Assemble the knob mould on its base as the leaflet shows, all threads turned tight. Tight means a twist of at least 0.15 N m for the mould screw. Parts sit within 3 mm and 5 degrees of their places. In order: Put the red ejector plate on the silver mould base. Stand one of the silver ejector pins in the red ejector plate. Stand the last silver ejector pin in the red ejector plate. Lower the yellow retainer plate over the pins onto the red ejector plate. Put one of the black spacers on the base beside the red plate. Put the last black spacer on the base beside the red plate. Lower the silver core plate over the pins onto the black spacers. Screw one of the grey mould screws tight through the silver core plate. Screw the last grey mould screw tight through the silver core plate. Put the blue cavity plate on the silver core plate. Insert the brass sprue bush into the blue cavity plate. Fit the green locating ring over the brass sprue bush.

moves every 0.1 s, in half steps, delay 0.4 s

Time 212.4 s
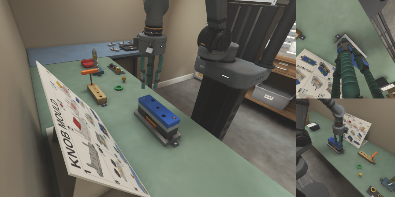C533 R504573393500600500582500558042e547462409

R452526591
R452526591
R454526594
R454526594
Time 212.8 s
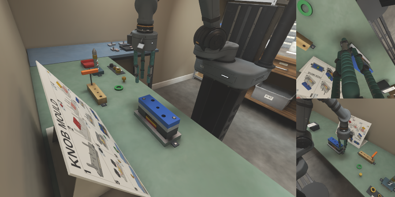C533 R496576410501600500582499558042e540463417

R454526594500500502500
R454526592
R455524588
R459522581
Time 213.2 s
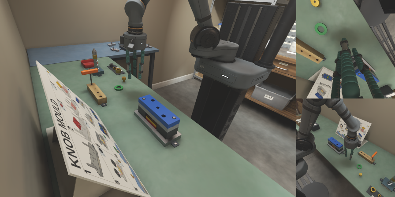C533 R486581429501600500582499558042e528466428

R464520571
R472522555
R481528534
R490526516
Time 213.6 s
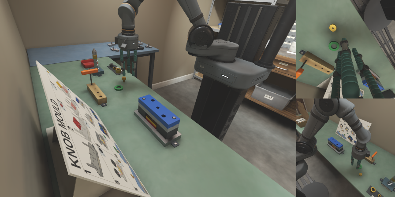C533 R476587449501600499582500558042e517472441

R497514505
hold
hold
hold
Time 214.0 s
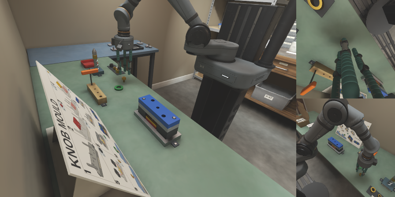C533 R470592461501600499582500558042e511478450

R497516497
R495532497
R494536499
R498530500
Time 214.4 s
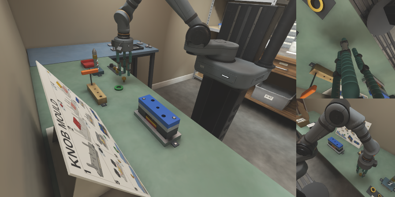C533 R470594462500600500582500558042e510479451

R500516500
hold
R500500500
R500500500500500500472
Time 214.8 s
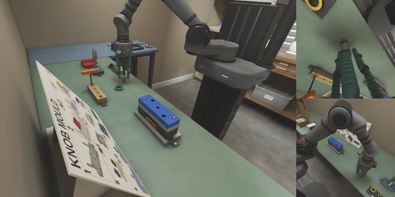C533 R469599462500600500582500558042e507482451

hold
hold
hold
hold
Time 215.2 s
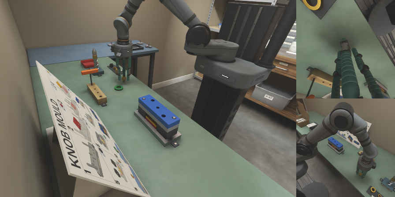C533 R469601462500600500582500558042e506483451

hold
hold
hold
hold
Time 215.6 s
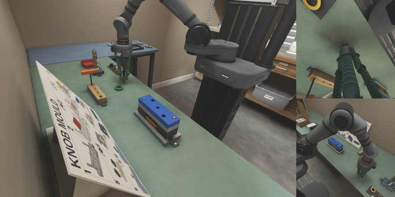C533 R469601462500600500582500558025e506483451

hold
R500474498
R503444497
R510422484
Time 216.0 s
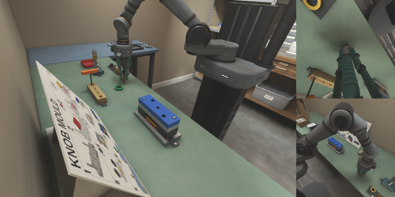C533 R469601462500600500582500558024e506483451

R517416465
R527424443
R535438426
R540454413
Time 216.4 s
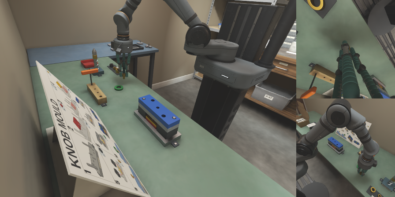C533 R469594461500600500582500558024e509480450

R544468408
R546482406
R547490404
R547494404
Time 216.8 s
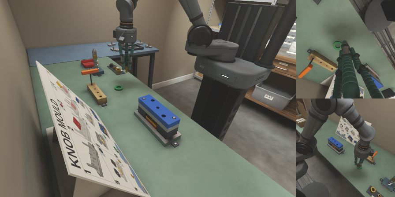C533 R475578448499600500582500558024e520470441

R545494404
R545496404
R547498404
R547496404500500500500
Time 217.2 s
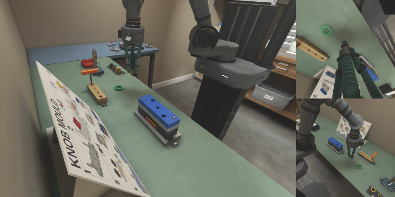C533 R485575428500600500582500558024e531465429

R547496403
R545496404
R545496404
R544496408
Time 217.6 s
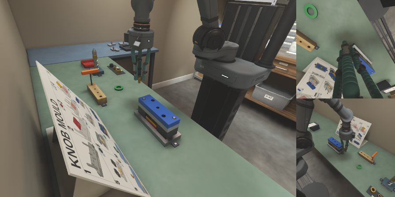C533 R495574407500600500582500558024e539463417

R543496412
R538498421
R531500434
R522510452
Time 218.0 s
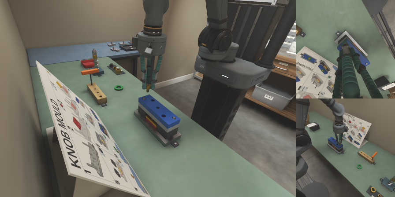C533 R505573387500600501582500558024e547463406

R514518470
R506514485
hold
R500500500500500500500
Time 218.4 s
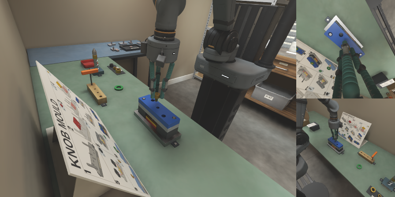C533 R513573371500600501582500558024e552463397

hold
hold
R500504502
R501506502
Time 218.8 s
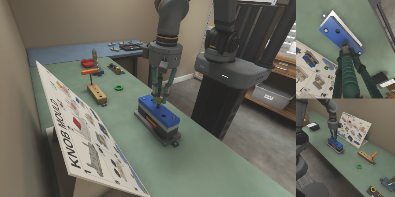C533 R514576368500600500582500558024e551464394

R501510502
R502510500
R500510500
R500510500
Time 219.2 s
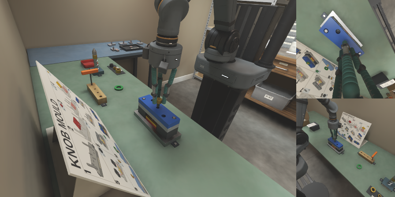C533 R514576368500600500582500558024e551465394

R500510500
R500510500
R500512500
R500512500
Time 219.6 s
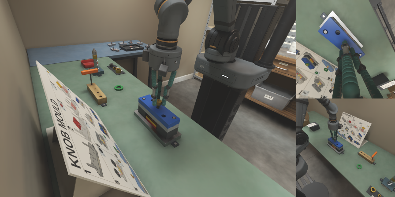C533 R514578368500600500582500558024e550465394

R500514500
R500516500
R500520500
R500520500
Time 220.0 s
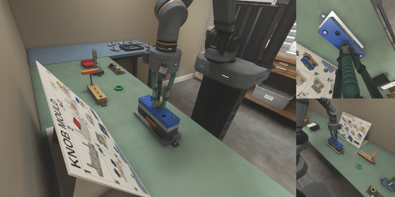C533 R514580368500600500582500558024e549466393

R500520502
R500520502
R500520502
R498500500500500500500
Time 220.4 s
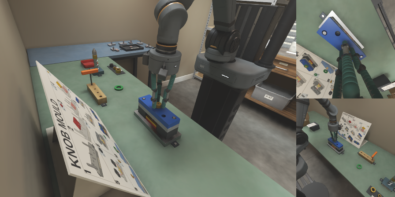C533 R514582368500600500582500558024e548466392

R500500500
hold
hold
hold
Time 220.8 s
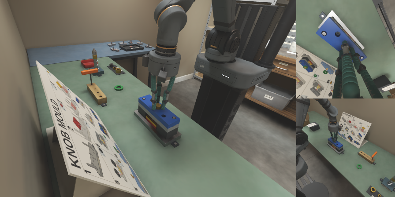C533 R514583368500600500582500558024e548467392

hold
R500502500500500500511
R501502502
hold
R500500500
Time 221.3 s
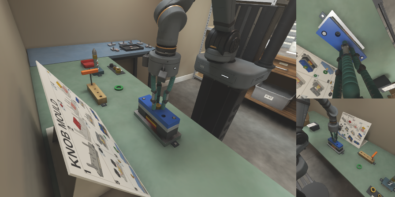C533 R514583368500600500582500558024e548467392

R500500500500502500530
R497482503
R491460510500500500500
R475460533
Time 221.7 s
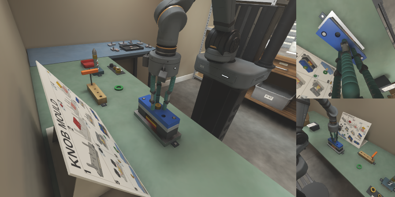C533 R514583368500600500582500558035e548467392

R458476562
R443490580
R439498586
R441500586
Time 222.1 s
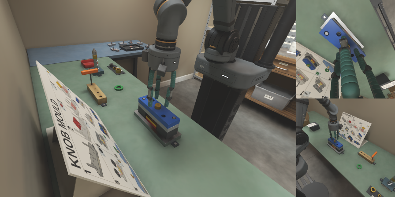C533 R513578370499600500582501558059e550465394

R444500585
R441500586
R439500586
R439500586
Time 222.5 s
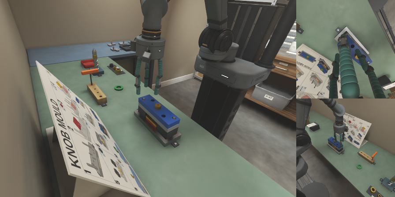C533 R501576387500600500582500558066e544464404

R441502586
R441502586
R441502586
R442512584
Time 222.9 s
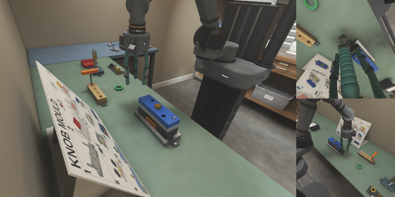C533 R488575405500600500582500557066e535465413

R443526580
R450546568
R459564556
R474572539
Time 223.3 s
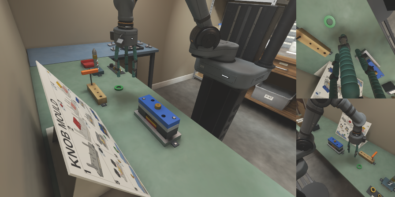C533 R476576424500600500582500557066e525468424

R484570523
R492560508
R497548503
R500530500
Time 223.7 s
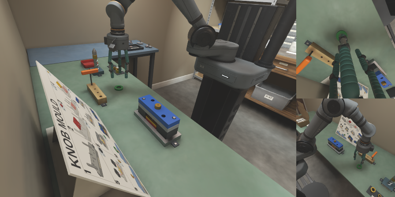C533 R466587438501600500582500557066e513476434

R500512500
hold
R500498498500500500500
R500500498
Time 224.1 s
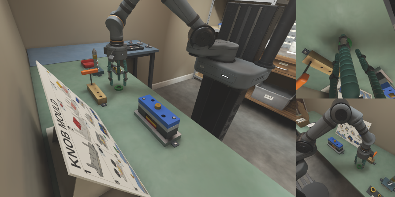C533 R464599440500600500582500557066e506483436

hold
R500512500
R502526500
R502532500
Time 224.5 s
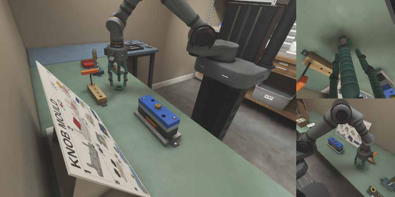C533 R464600440500600500582500557066e505484436

R500528500
R500518500
hold
hold
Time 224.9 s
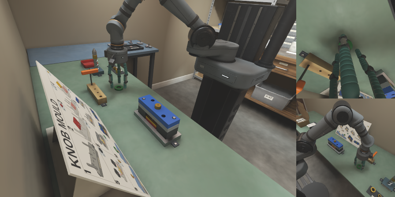C533 R465603440500600500582500557066e504485436

R500498500500500500472
hold
hold
hold
